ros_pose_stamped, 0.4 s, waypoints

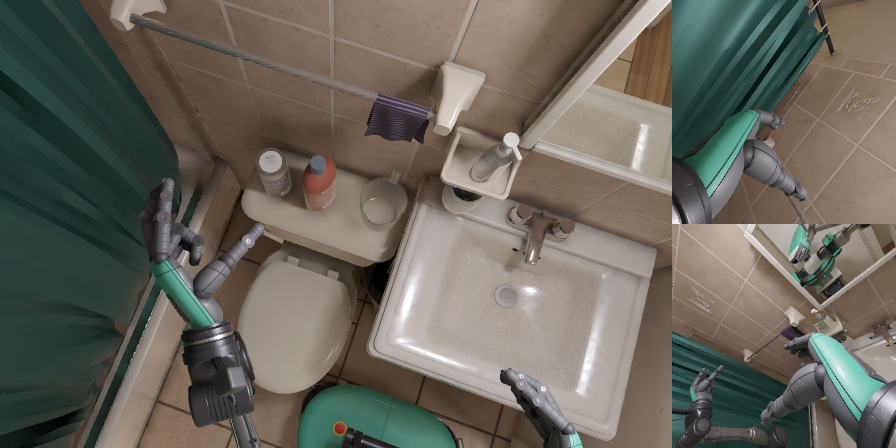R 290 25 1488, 13 99 -10, 98 -14 -14, 96, tips 15 -12 123, 21 106 124, 4 106 125, -13 107 122, -28 104 102. L 408 430 1552, 100 -3 -6, -5 -94 -34, 96, tips 15 12 123, 23 -106 124, 6 -106 125, -10 -40 66, -21 -39 60. Camera 301 235 2189, 22 7 -97, 33 -94 0
right_pose: {position: {x: 0.2905, y: 0.0249, z: 1.4878}, orientation: {x: -0.589, y: -0.450, z: -0.472, w: 0.477}}
right_gripper: {position: 0.0960}
right_thumb: {thumb_x: 0.0149, thumb_y: -0.0120, thumb_z: 0.1231}
right_index: {index_x: 0.0211, index_y: 0.1056, index_z: 0.1242}
right_middle: {middle_x: 0.0039, middle_y: 0.1063, middle_z: 0.1253}
right_ring: {ring_x: -0.0125, ring_y: 0.1067, ring_z: 0.1216}
right_little: {little_x: -0.0281, little_y: 0.1044, little_z: 0.1022}
left_pose: {position: {x: 0.4084, y: 0.4296, z: 1.5516}, orientation: {x: -0.716, y: 0.136, z: -0.677, w: 0.106}}
left_gripper: {position: 0.0960}
left_thumb: {thumb_x: 0.0151, thumb_y: 0.0123, thumb_z: 0.1230}
left_index: {index_x: 0.0232, index_y: -0.1055, index_z: 0.1243}
left_middle: {middle_x: 0.0059, middle_y: -0.1061, middle_z: 0.1253}
left_ring: {ring_x: -0.0097, ring_y: -0.0400, ring_z: 0.0662}
left_little: {little_x: -0.0208, little_y: -0.0386, little_z: 0.0599}

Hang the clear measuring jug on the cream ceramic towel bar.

right_pose: {position: {x: 0.2930, y: 0.0252, z: 1.3863}, orientation: {x: -0.592, y: -0.449, z: -0.469, w: 0.477}}
left_pose: {position: {x: 0.4109, y: 0.4298, z: 1.4496}, orientation: {x: -0.719, y: 0.135, z: -0.674, w: 0.104}}
left_thumb: {thumb_x: 0.0150, thumb_y: 0.0119, thumb_z: 0.1231}
left_index: {index_x: 0.0226, index_y: -0.1056, index_z: 0.1243}
left_middle: {middle_x: 0.0054, middle_y: -0.1062, middle_z: 0.1253}
left_ring: {ring_x: -0.0098, ring_y: -0.0403, ring_z: 0.0660}
left_little: {little_x: -0.0205, little_y: -0.0385, little_z: 0.0599}
